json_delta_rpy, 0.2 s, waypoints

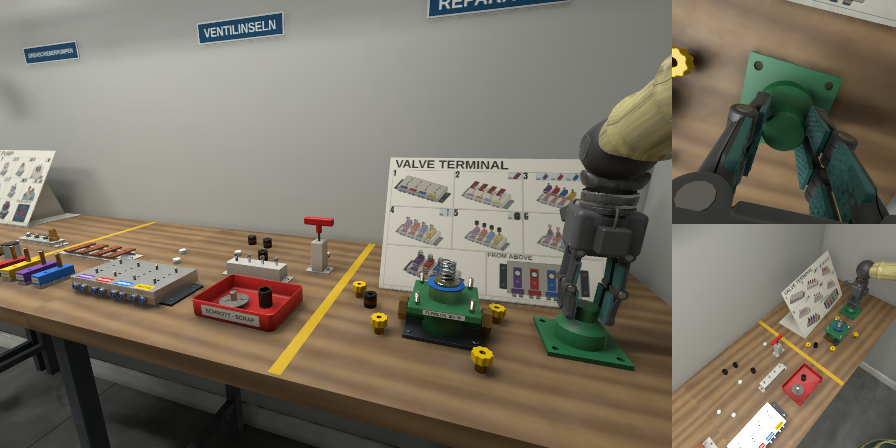R 890 -333 68, -1 1 -100, 16 -99 -1, 35. Base. Camera 308 -229 321, 84 48 -26, 49 -87 -1

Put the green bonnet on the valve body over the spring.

{"arm": {"position": {"x": 0.5, "y": 1.0, "z": 16.4}, "rotation": {"roll": 0.0, "pitch": -0.1, "yaw": 0.0}, "grip": 0.22}}
